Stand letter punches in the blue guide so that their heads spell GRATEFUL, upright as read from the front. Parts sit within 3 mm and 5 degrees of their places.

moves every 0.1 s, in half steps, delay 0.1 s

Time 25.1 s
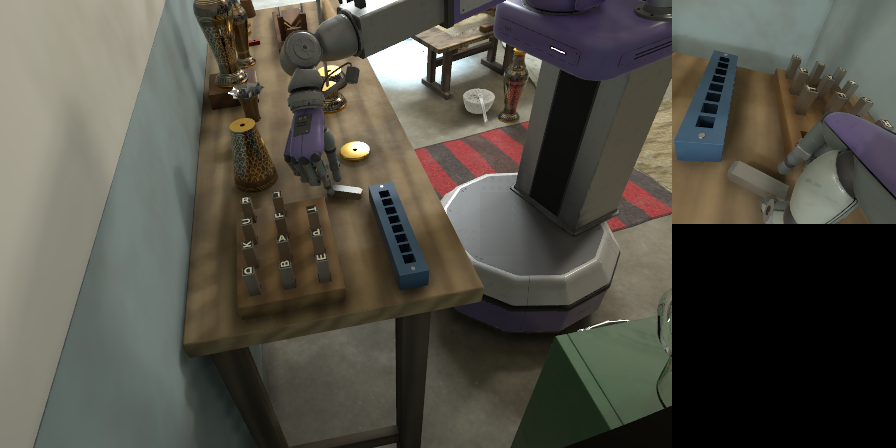C544 R487635419529595491470500405011t515526622i515568623m506536587r492532578l482532570e499586464

R500508503
R500508503
R501506502
hold
hold
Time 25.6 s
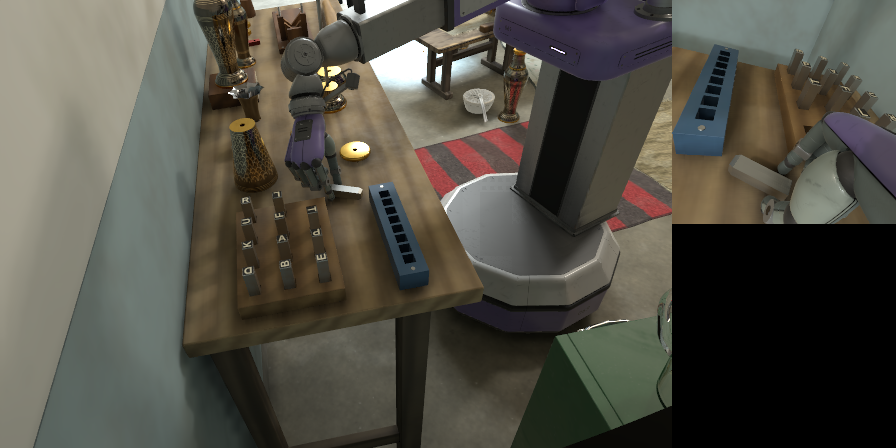C544 R487637419529595491470500405011t515526622i515568623m506536587r492532578l482532570e499587464

Rt500503500i501497500
Rt500506499i501494499
hold
Rt500505500
Rt500504500i500501500
Ri500503500
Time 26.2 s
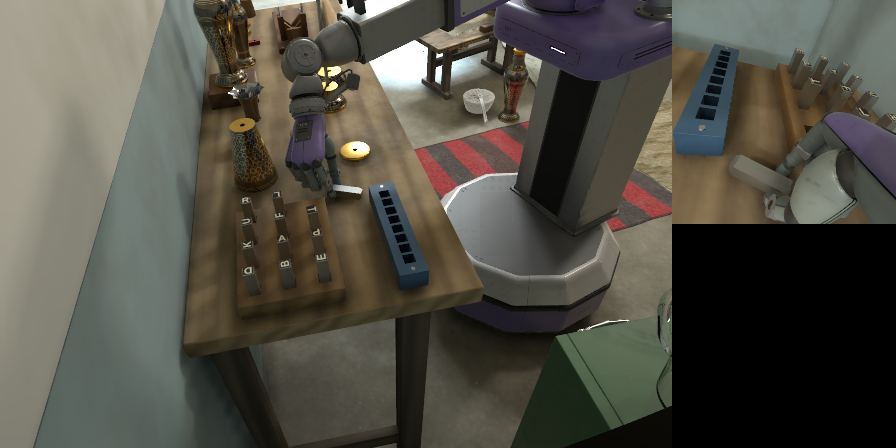C544 R487637419529595491470500405002t515533622i516563622m506536587r492532578l482532570e499587464

Rt500498500
Ri499502501
Ri499505501
Rt500507498i500501500m500500499r500499499
Rt501516495i501492498m500499496r500499496l501500497
